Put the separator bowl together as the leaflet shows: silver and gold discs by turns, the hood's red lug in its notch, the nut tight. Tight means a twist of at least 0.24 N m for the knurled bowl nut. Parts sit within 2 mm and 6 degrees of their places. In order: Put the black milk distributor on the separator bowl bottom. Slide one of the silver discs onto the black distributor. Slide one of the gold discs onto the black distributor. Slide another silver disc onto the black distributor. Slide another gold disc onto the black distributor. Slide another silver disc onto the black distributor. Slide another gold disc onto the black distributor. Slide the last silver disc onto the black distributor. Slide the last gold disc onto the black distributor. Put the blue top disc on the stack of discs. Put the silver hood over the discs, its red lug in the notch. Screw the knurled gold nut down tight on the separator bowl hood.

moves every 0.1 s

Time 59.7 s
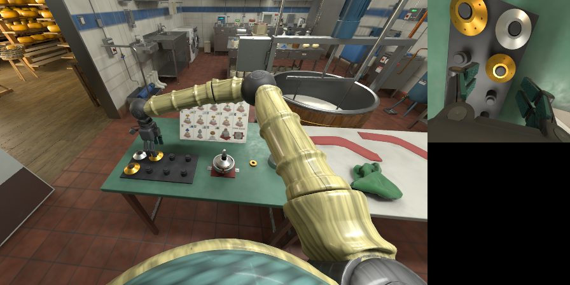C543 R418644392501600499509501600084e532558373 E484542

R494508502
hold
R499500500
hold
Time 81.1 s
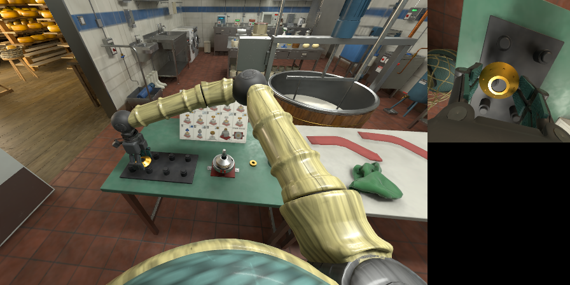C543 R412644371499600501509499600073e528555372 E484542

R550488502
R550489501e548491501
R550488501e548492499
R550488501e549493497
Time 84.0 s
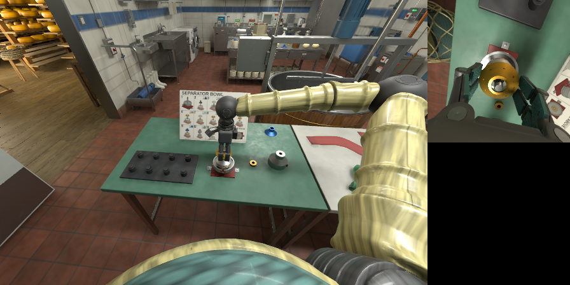C543 R508633372500600500509500600073e623553347 E484542

R501520499
R500514499
R499511499
R499511500500500500511e500507502
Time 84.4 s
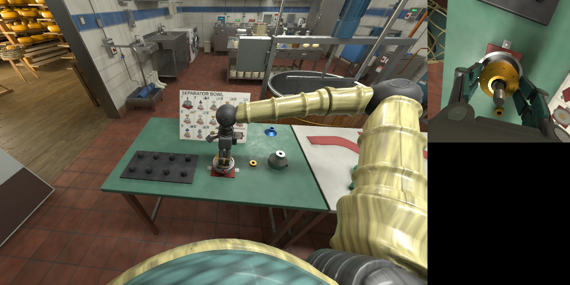C543 R508640372500600500509500600073e622555349 E484542

R500507500e500506501
Re500502500
hold
hold
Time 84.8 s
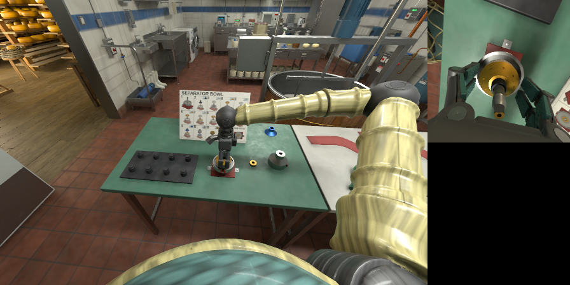C543 R508642372500600500509500600084e623557349 E484542

R499500500
hold
hold
hold
R500492500500498500500
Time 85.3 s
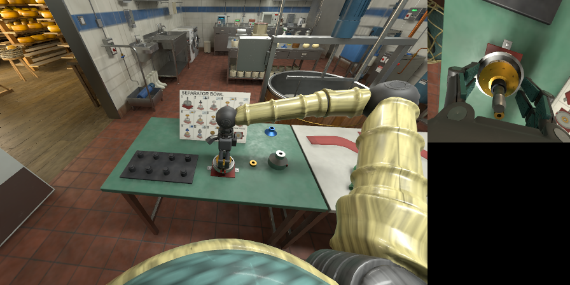C543 R508642372500600500509500600084e623557349 E484542

R500483500500496500474
R500471500501493500500
R502464502500490499500
R508466508500490499500
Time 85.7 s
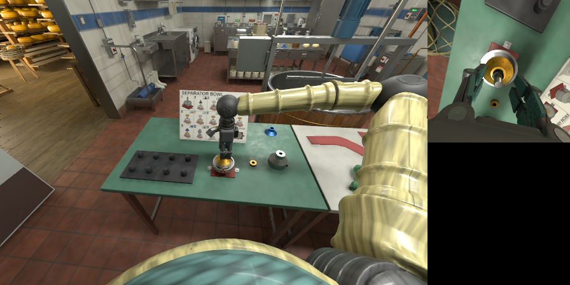C543 R509628373500600500497500600058e624552347 E484542

R515473515500491500500e514498489
R524485523500491500500
R531497529500491500500
R534505532500489500500
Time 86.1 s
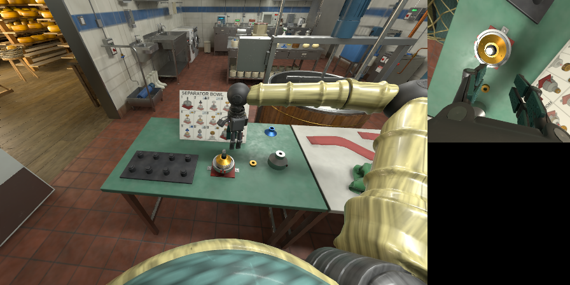C543 R521624384499600500482500598058e631553341 E484542

R535508533500486499500
R535509533500485499500
R534510534500486500500e511512492
R535510534500487500500e511513492
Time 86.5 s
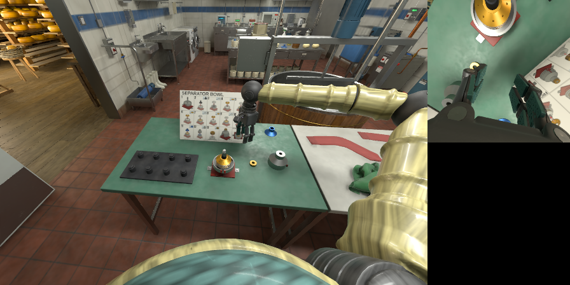C543 R537628399499600499461500592058e637558336 E484542

R536510534501488499500
R536509533501488499500
R535509533501487500500
R534510534501487500500
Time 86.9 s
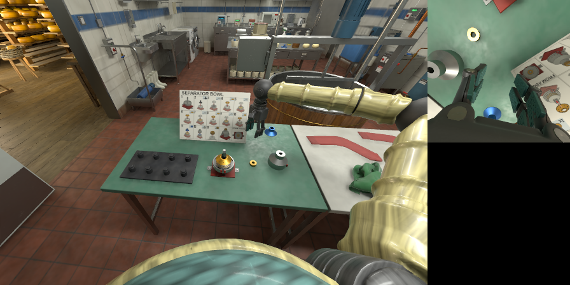C543 R553632414499600500444500583058e641561333 E484542

R535510534501487499500
R535509534501487499500
R535509533501488500500
R535509533500488500500e497508505
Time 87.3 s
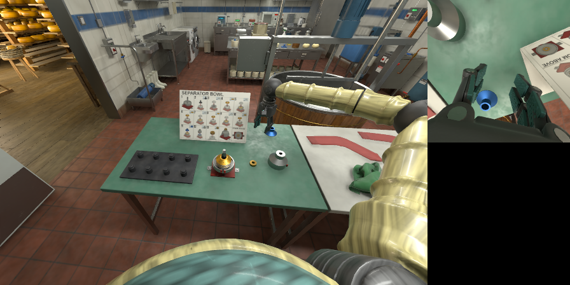C543 R569636429499600500429500570058e641563334 E484542

R535509534500487499500
R535510534501487499500
R534509533501487500500
R533510532501487500500
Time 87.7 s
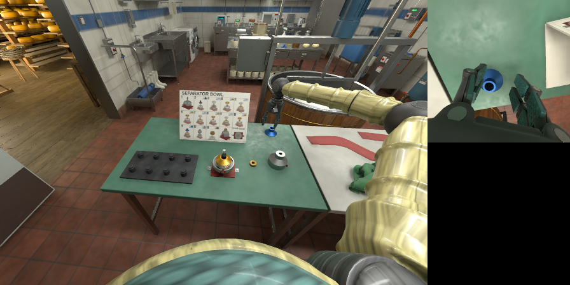C543 R585641444499600499416500555058e638566337 E484542

R530511530501488499500
R520512521501491499500
R508512510501494499500
R502506503
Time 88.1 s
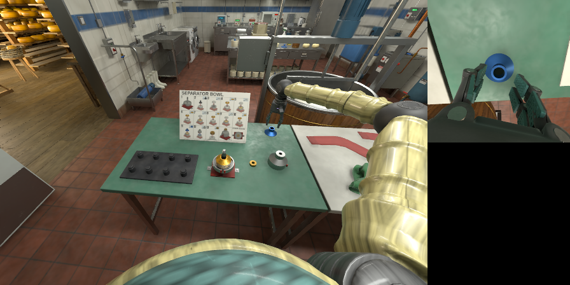C543 R593646451500600499410500544058e635568340 E484542

hold
R499499500501500500500
hold
hold
hold
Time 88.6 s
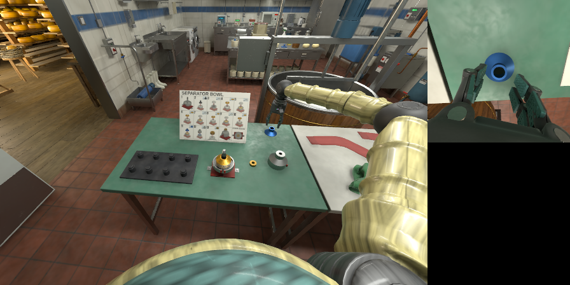C543 R593646451500600500410500544058e635568340 E484542

hold
hold
R498499499
hold
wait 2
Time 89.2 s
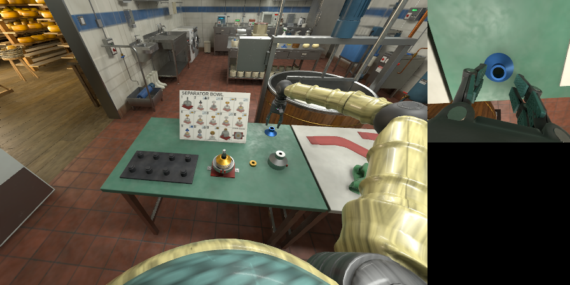C543 R593646451500600500410500544058e635568340 E484542

R497499495
R496499491
R497499492
hold
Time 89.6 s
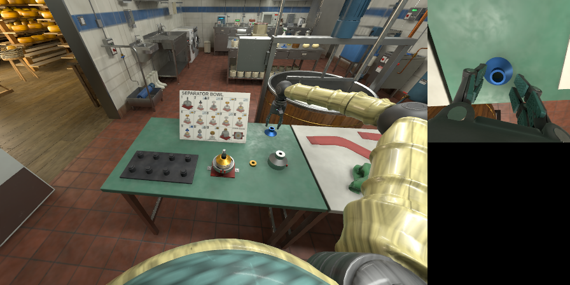C543 R592646449500600500410500544058e636568339 E484542

R499499500
hold
hold
hold
R500507500
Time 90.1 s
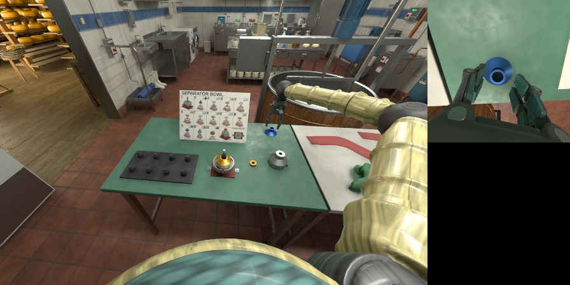C543 R592646449500600500410500544058e636568339 E484542

R500516501
R500519500
R500517500500500500468
R500509499
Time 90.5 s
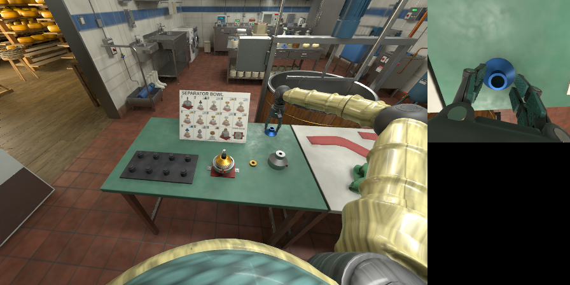C543 R592654449500600500410500544058e635570340 E484542

R499503499
hold
hold
hold
hold
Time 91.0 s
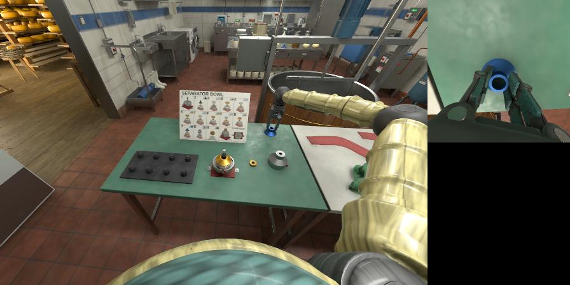C543 R592655449500600500410500544033e635571340 E484542

R499494499500500500490
R496488496
R485483486
R473481476e509496491
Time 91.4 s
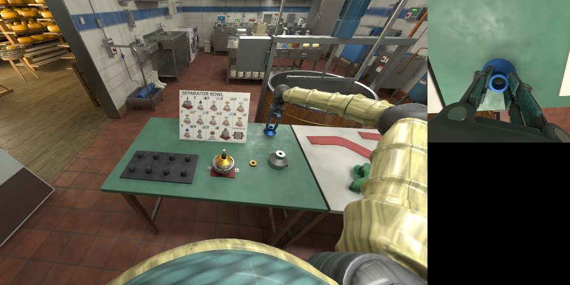C543 R588650445500600500410500544033e637569338 E484542

R466481469
R463482466
R461481465
R462481465
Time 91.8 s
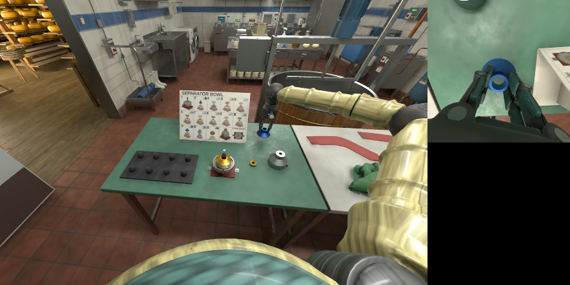C543 R571642430500600501410500544033e641566334 E484542

R461481465
R461482465
R461481465
R461481465e498495501
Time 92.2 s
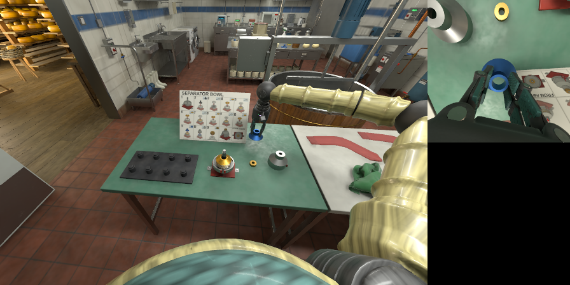C543 R555634415500600501410500544033e641563333 E484542

R461481465e496495503
R462483465e494493505
R461482466e493491506
R461481465
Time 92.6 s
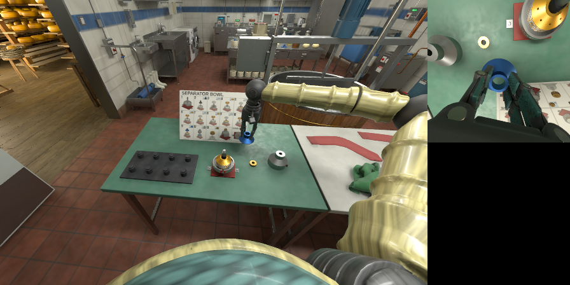C543 R538626400500600501410500544033e639560335 E484542

R461482465
R461482465
R460483465
R460484465
